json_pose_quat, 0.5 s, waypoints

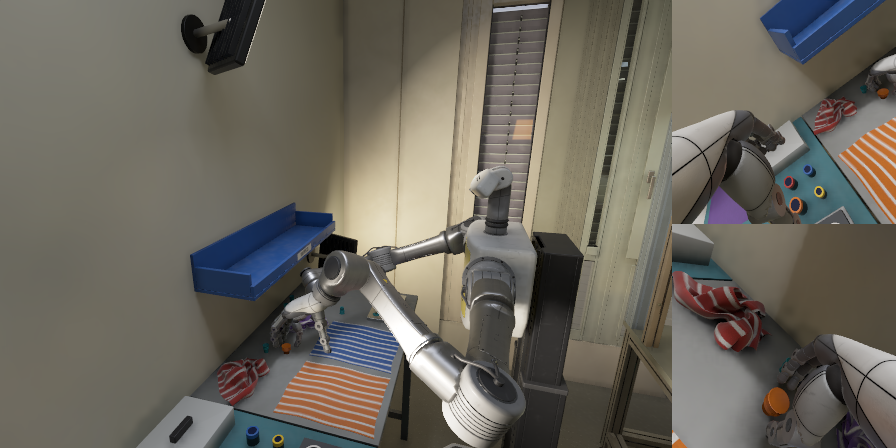R 720 116 39, 7 2 -100, 96 26 7, 49, tips 13 18 134, 25 83 135, 6 83 135, -11 84 132. L 489 465 315, 0 0 -100, -100 0 0, 104, tips 9 10 133, 25 -112 135, 7 -113 135, -11 -113 131. Base. Camera 159 1179 831, 31 -91 -28, -95 -32 -1
{"right": {"position": [0.720, 0.116, 0.039], "rotation": [0.022, 0.606, 0.795, 0.026], "gripper": 0.049, "thumb": [0.013, 0.018, 0.134], "index": [0.025, 0.083, 0.135], "middle": [0.006, 0.083, 0.135], "ring": [-0.011, 0.084, 0.132]}, "left": {"position": [0.489, 0.465, 0.315], "rotation": [0.001, 0.707, -0.707, 0.000], "gripper": 0.104, "thumb": [0.009, 0.010, 0.133], "index": [0.025, -0.112, 0.135], "middle": [0.007, -0.113, 0.135], "ring": [-0.011, -0.113, 0.131]}, "base": [0.000, 0.000, 0.000]}

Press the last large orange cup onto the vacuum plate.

{"right": {"position": [0.721, 0.115, 0.029], "rotation": [0.023, 0.606, 0.795, 0.028]}, "left": {"position": [0.489, 0.466, 0.315]}}
